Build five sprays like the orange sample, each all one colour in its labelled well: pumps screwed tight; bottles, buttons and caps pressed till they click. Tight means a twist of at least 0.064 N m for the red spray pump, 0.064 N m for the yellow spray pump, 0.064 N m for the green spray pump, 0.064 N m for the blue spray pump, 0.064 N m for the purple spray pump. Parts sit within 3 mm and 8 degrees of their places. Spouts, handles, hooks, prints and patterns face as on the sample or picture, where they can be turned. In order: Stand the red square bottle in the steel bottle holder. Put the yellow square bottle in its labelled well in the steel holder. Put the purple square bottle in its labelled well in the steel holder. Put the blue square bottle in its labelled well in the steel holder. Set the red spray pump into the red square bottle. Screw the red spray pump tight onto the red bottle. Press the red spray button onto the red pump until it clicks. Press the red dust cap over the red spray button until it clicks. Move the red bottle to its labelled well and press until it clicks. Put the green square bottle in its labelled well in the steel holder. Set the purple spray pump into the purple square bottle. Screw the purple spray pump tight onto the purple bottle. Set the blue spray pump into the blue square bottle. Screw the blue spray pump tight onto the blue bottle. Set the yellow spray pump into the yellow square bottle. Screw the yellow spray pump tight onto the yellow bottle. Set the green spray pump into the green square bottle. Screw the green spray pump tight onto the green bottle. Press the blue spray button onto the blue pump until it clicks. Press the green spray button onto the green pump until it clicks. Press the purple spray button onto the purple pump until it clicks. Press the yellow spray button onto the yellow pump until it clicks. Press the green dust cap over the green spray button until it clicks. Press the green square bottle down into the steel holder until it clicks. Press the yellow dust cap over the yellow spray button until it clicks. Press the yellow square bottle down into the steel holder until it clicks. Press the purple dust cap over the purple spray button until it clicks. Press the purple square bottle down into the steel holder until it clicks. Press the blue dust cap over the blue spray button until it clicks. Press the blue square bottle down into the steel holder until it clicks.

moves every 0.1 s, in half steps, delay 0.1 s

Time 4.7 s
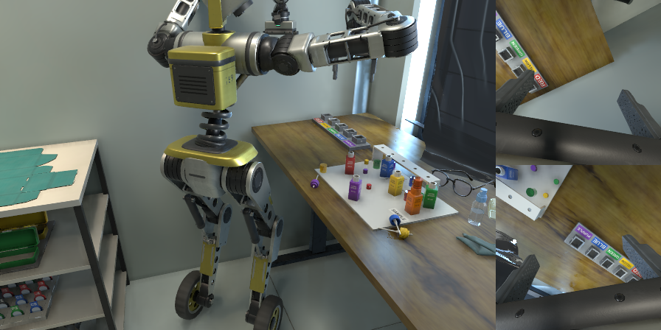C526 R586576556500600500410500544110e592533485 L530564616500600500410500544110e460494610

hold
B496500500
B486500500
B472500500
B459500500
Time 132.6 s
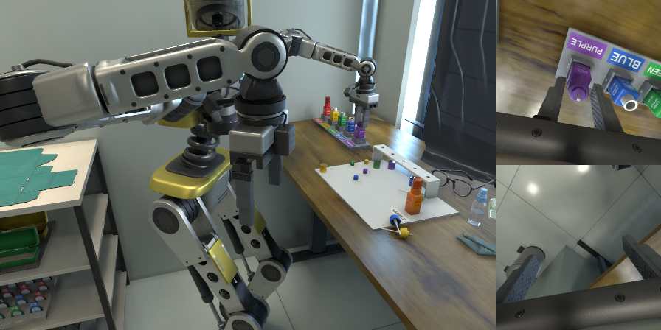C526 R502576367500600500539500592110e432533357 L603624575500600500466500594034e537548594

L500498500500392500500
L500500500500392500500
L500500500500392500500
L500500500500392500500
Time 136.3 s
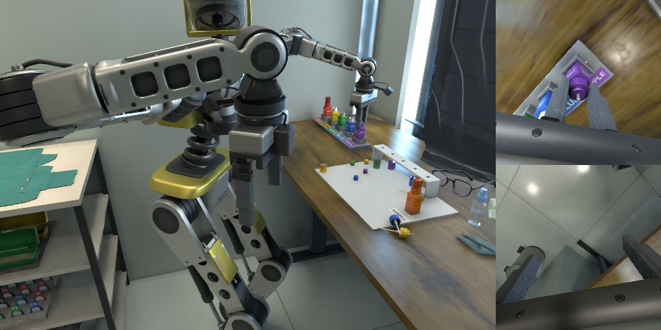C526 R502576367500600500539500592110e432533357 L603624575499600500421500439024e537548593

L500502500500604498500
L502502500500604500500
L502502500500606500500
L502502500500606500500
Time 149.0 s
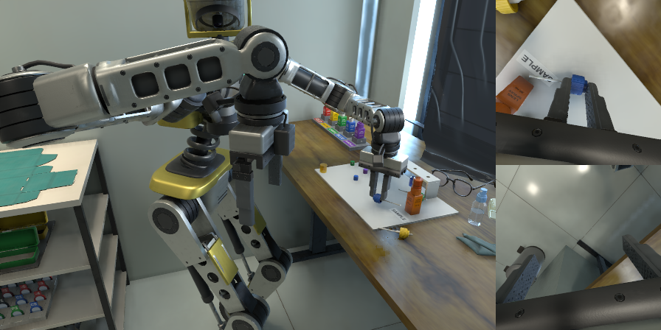C526 R502576367500600500539500592110e432534357 L584634463500600500425501566020e570584533

L498526502
L500518500
L500506500500500500500
hold
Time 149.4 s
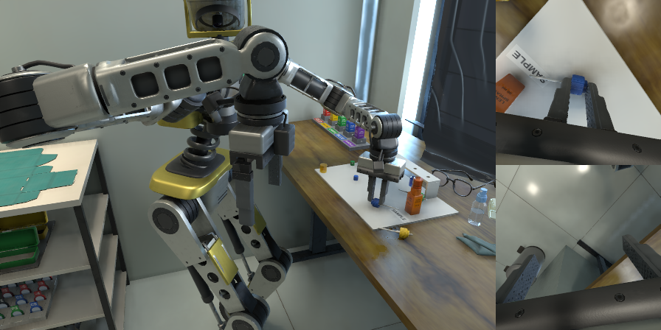C526 R502575367500600500539500592110e432534357 L584638463500600500422500562020e569586534

hold
L500502500500500500514
Le496508498
hold
hold
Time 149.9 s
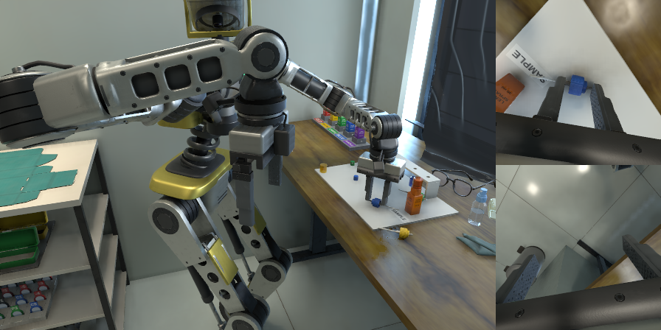C526 R502576367500600500539500592110e432534357 L584638463500600500422500562034e569587534

L500490500
L500472500
L500456502502510498507
L498450504506526494500
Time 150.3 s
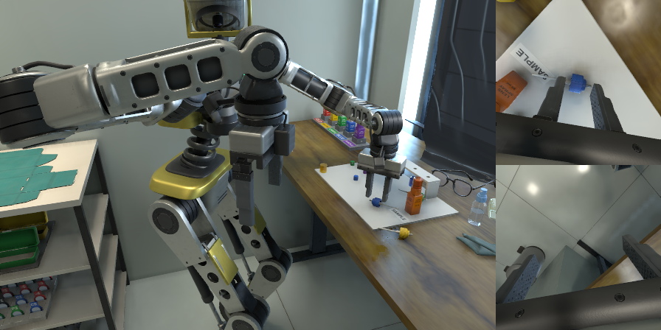C526 R502576367500600500539500592110e432534357 L584634463500600500422500563034e569586534

L496460508510544488500
L494480510513560484500
L496494510513570480500
L496500510511572478500
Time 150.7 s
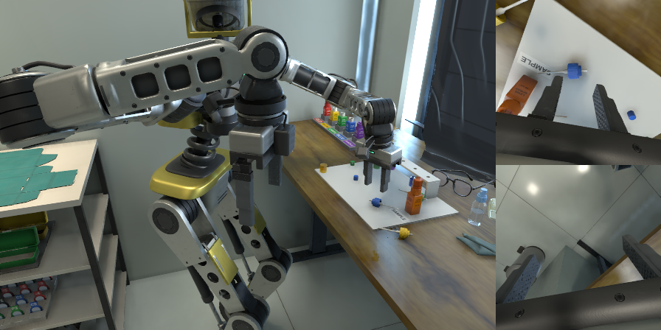C526 R502576367500600500539500592110e432534357 L583628465511599505451501587041e572581534

L496502508507572476500
L494502506505572476500
L494502504501572476500
L494504502497572476500
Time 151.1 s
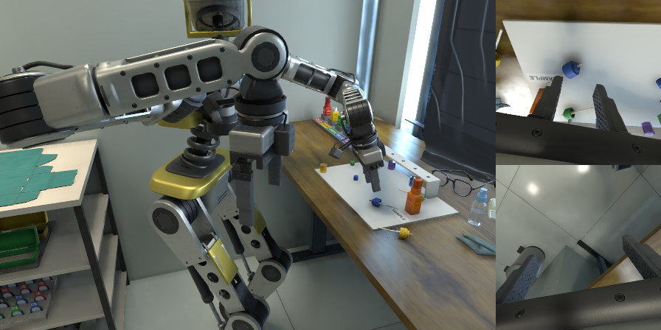C526 R502576367500600500539500592110e432534357 L582628467531595499504500600041e573577538

L492504502495568478500
L492502502493562482500
L492500500492550486500
L494500500492538490500
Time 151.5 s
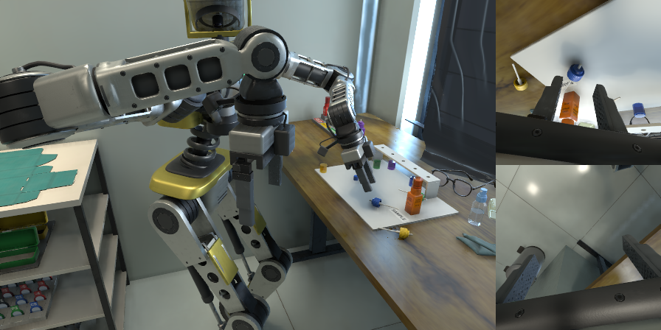C526 R502576367500600500539500592110e432534357 L580628467540589477550500586041e572574549

L496502500494524494500
hold
hold
hold
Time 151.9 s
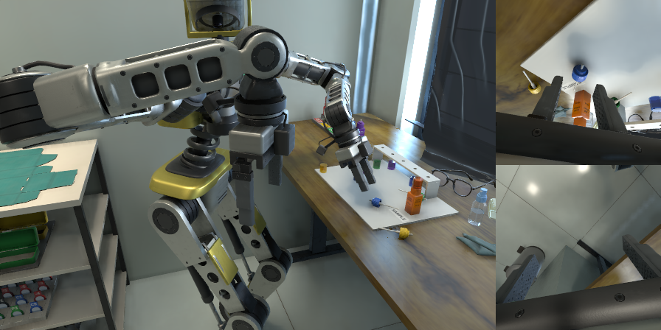C526 R502576367500600500539500592110e432534357 L579629467539586468563500578041e570572555

L508516494
L518534491
L522542489502500500500
L520542487
